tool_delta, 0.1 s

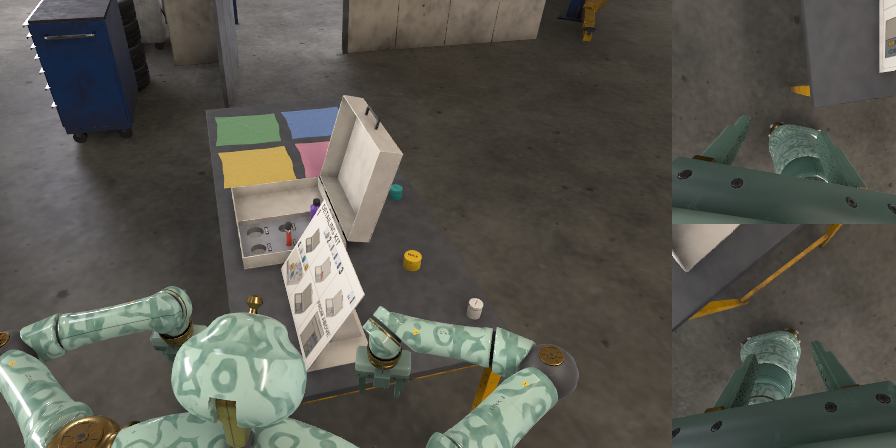R 110 959 647, 0 100 4, 99 0 -12, 64. L -314 946 712, 2 98 18, 99 0 -11, 79. Base. Camera 1160, 1 61 79, 100 -1 0

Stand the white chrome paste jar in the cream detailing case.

R500499500500500500500 L500499500500500500500 B502472526
